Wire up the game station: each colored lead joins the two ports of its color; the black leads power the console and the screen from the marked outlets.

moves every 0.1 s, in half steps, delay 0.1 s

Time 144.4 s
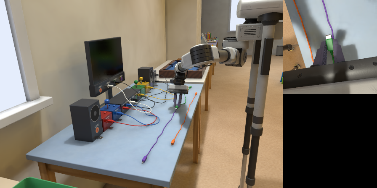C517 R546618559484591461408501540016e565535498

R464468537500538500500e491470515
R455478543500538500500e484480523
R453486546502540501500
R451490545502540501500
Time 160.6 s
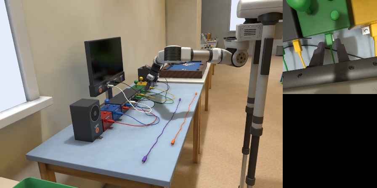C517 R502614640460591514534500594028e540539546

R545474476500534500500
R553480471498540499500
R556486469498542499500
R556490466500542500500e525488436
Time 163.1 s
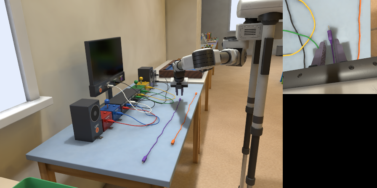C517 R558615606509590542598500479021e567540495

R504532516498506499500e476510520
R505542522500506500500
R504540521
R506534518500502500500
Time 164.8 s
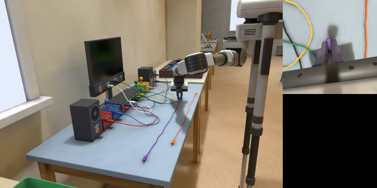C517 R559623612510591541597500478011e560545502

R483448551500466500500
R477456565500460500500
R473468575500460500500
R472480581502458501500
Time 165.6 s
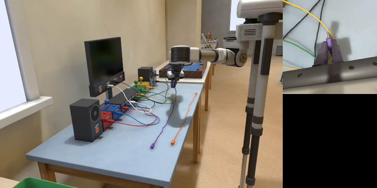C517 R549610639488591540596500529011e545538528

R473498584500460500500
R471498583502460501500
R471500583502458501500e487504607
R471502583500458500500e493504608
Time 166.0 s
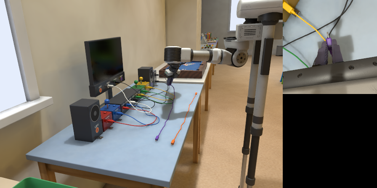C517 R544610656477591535583500556011e539540549

R471502583500458500500e500504605
R467504581502458501500
R462510578502460501500
R459518571500460500500
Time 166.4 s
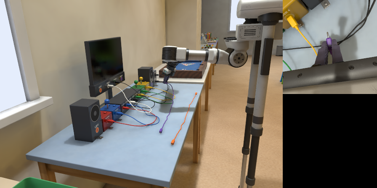C517 R537611673467591526563500578011e539541571

R458526559500464500500e516520578
R460530543502468501500e516518566
R467528524502476501500
R477522512500484500500
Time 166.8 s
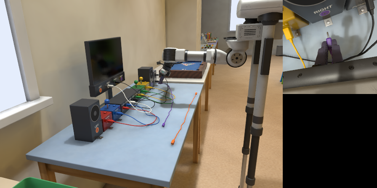C517 R529615686462591517540500592011e542546588

hold
R497504501
hold
hold
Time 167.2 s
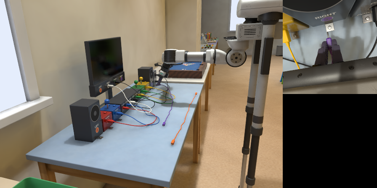C517 R526618687461591514533500594011e543548591

R489498507
R477496514500498500500
R474496517
R477496514
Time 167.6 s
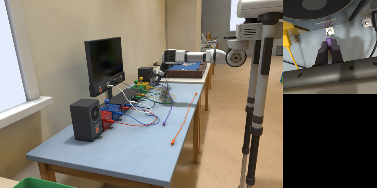C517 R523618689461591513533500595011e543548592

R481496512
R484498507
R482500506501500503500
R481500505
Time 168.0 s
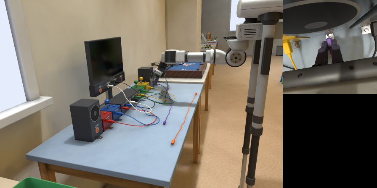C517 R519618691461591514533500595011e544549594

R478500505
R477498507502500504500e501496505
R473498510e501494505
R470498510503500507500
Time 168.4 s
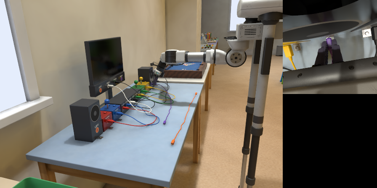C517 R517618692460591513533500595011e545549595

R474498508
R477498507
R482498506504500505500
R489498503502500504500
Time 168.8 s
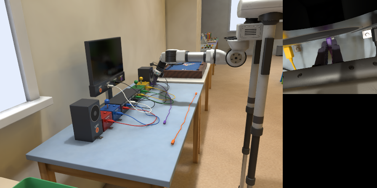C517 R517618692460591513533501594011e545549596

R496498500503500502500
R501498498502500501500
hold
hold
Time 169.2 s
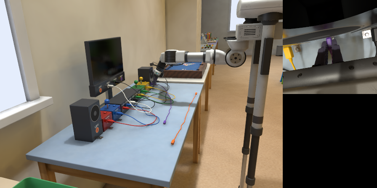C517 R517618692461591514533500594011e544549595

R501498498500500500512
hold
hold
hold
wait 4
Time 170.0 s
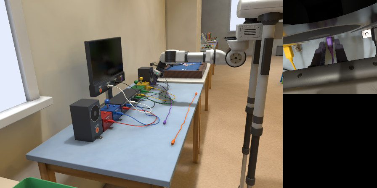C517 R517617692461591514533500594023e545549595

R501500498
R509488496
R519472488500498500500
R524462468500492500497e491468476
R524460445500484500500
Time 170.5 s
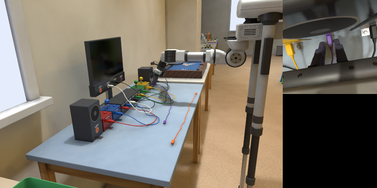C517 R519615691460591514533500595023e544548594

R521468419498476499500
R516478400498470499500
R508488390498468499500e484482422
R505496388500468500500e487482417
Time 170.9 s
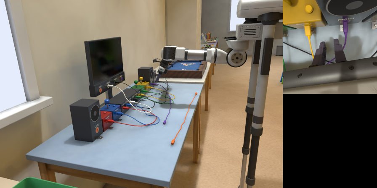C517 R523608676458591508518500598020e541542582

R501500386498468499500e490488419
R501500386498468499500e494488417
R501500386498466499500e498492419
R501502386500466500500e502494419
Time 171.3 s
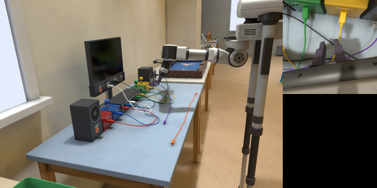C517 R524607653458591498495500600020e539539565

R500500388500468500500e506496417
R498500387498468499500e510492417
R500500388498468499500e514492411
R501500386498468499500e520492414
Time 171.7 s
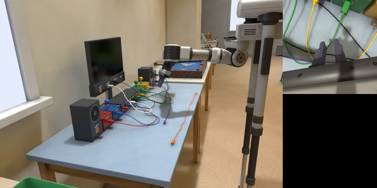C517 R524607629459591489473499596020e540537548

R501500386498468499500e524494410
R500500388500468500500e529494413
R500500388500468500500e535496416
R500498388498468499500e540490414
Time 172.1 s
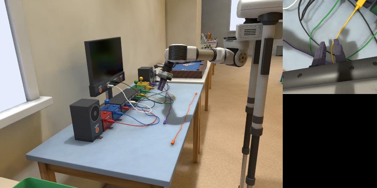C517 R524607606463591480451499587020e545536529

R502498389498468499500e544490419
R502500389500468500500e551496416
R500500388500468500500e555496421
R500500388498470499500e559492426
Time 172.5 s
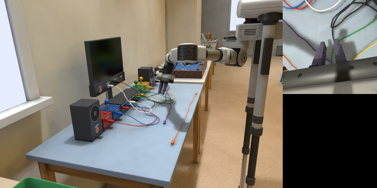C517 R525607583468591472433499574020e554535512

R500498388498470499500e562490432
R502500389500468500500e566494433
R502500389500468500500e568496438
R502504389500468500500e568498445
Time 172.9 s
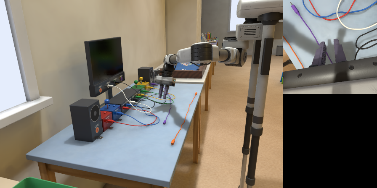C517 R525606559476591466418500557020e567533496

R501512391500468500500e567500452
R501518393500470500500
R500526407498472499500
R500532423498476499500
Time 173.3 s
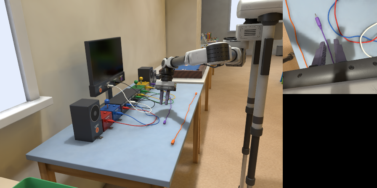C517 R525609537484591461407500538020e581534486

R499532448500482500500
R501524468499490502500
R499512486499496502500
hold
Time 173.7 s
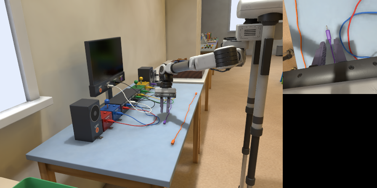C517 R525615525490591459403500525020e587538482

R500500500
hold
R501502498
R500516493e501502498
R499532486e501510498
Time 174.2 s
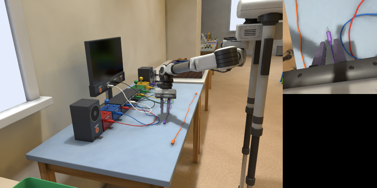C517 R525616524489591459403500524020e587538481

R498542480e501518498
R498542480e505522496
R496536484500500500500e501518498
R498528487
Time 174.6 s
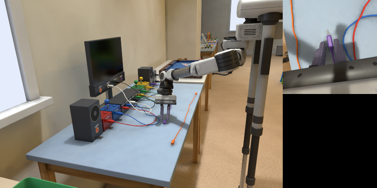C517 R525624520490591459403500524020e588541481

hold
R501504498
hold
R500502500500500500480
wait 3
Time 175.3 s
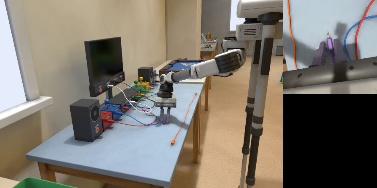C517 R525626519490591459403500524020e588543480

hold
hold
R497492501
R495474504500502500500
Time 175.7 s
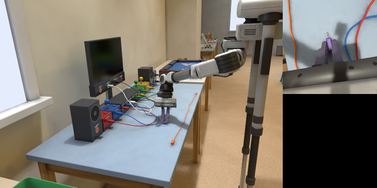C517 R525626519490591459403500524011e588543480

R494450513500510500500
R494430522500520500500e505456503
R490420540500530500500e500448507
R483420562500536500500e485452517
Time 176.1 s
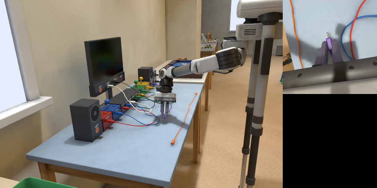C517 R524617521487591460405500531011e589538481

R479432585500538500500e466464526
R478446599500538500500e452474534
R475460607500538500500e440484541
R476472609500538500500e437490546
